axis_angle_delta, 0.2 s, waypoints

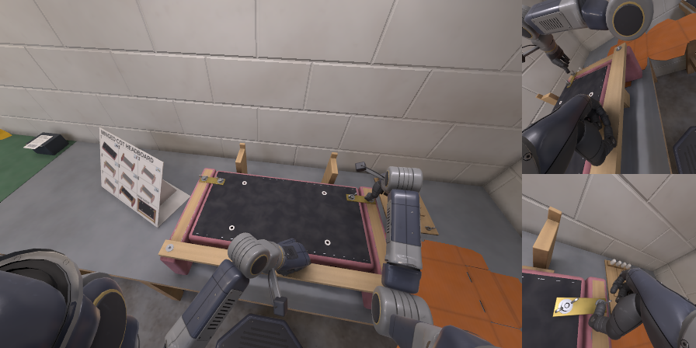R 585 -332 186, 0 0 -100, 88 -48 0, 16, tips 32 26 103, 17 71 107, 6 43 74, -10 40 66, -22 39 60. L 293 -54 159, 1 -3 -100, -49 87 -4, 0, tips 18 -40 103, 20 -53 104, 6 -44 72, -10 -41 65, -21 -40 58. Base. Camera 109 12 770, 66 10 -74, 16 -99 0

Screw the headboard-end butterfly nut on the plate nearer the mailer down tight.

right position: -0.2 1.2 0.1; rotation: 0.59 0.35 -0.73 0.2; gripper: 2.2; thumb: -1.1 -0.6 0.3; index: 0.0 0.2 0.0; middle: 0.0 0.0 0.0; ring: 0.0 0.0 0.0; little: 0.0 0.0 0.0
left position: 0.0 0.1 -0.7; rotation: 0.95 0.29 0.14 0.6; thumb: 0.0 0.3 0.3; index: -0.1 -0.4 0.4; middle: 0.0 0.0 0.0; ring: 0.0 0.0 -0.1; little: 0.1 0.0 -0.1
base: 0.0 0.0 0.0
